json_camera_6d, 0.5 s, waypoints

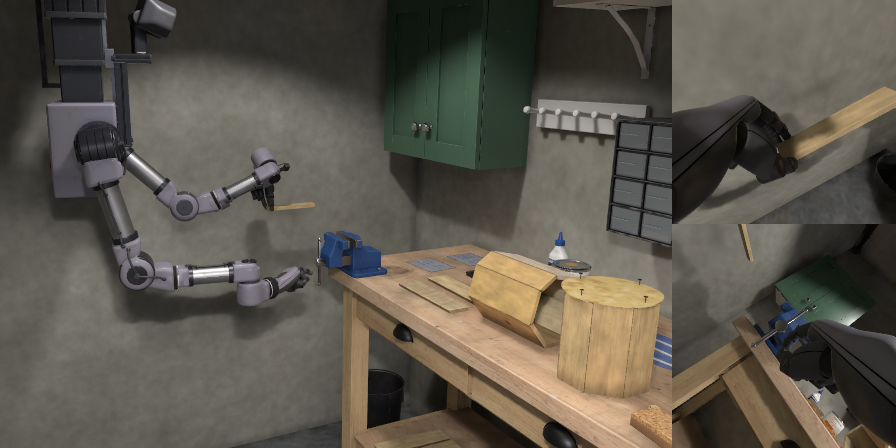R -92 207 2075, 71 49 50, 27 -86 44, 0, tips 33 78 94, 26 110 121, 5 41 64, -11 38 59, -27 36 54. L -244 -66 2454, 18 93 31, 40 22 -89, 24, tips 15 -28 124, 22 -67 125, 5 -66 125, -12 -43 56, -28 -40 51. Base. Camera 1531, 1 -97 -22
{"right": {"position": [-0.092, 0.207, 2.075], "rotation": [-0.646, 0.180, 0.742, 0.269, -0.856, 0.442], "gripper": 0.000, "thumb": [0.033, 0.078, 0.094], "index": [0.026, 0.110, 0.121], "middle": [0.005, 0.041, 0.064], "ring": [-0.011, 0.038, 0.059], "little": [-0.027, 0.036, 0.054]}, "left": {"position": [-0.244, -0.066, 2.454], "rotation": [0.900, -0.282, 0.332, 0.397, 0.217, -0.892], "gripper": 0.024, "thumb": [0.015, -0.028, 0.124], "index": [0.022, -0.067, 0.125], "middle": [0.005, -0.066, 0.125], "ring": [-0.012, -0.043, 0.056], "little": [-0.028, -0.040, 0.051]}, "base": [0.000, 0.000, 0.000]}

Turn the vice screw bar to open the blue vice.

{"right": {"position": [-0.050, 0.240, 2.127], "rotation": [-0.624, 0.186, 0.759, 0.248, -0.874, 0.418], "gripper": 0.000, "thumb": [0.033, 0.078, 0.095], "index": [0.026, 0.110, 0.121], "middle": [0.005, 0.041, 0.064], "ring": [-0.011, 0.038, 0.059], "little": [-0.027, 0.036, 0.055]}, "left": {"position": [-0.243, -0.066, 2.454], "rotation": [0.900, -0.279, 0.335, 0.398, 0.209, -0.894], "gripper": 0.009, "thumb": [0.018, -0.055, 0.114], "index": [0.021, -0.053, 0.121], "middle": [0.005, -0.050, 0.119], "ring": [-0.012, -0.042, 0.056], "little": [-0.027, -0.039, 0.052]}, "base": [0.000, 0.000, 0.000]}
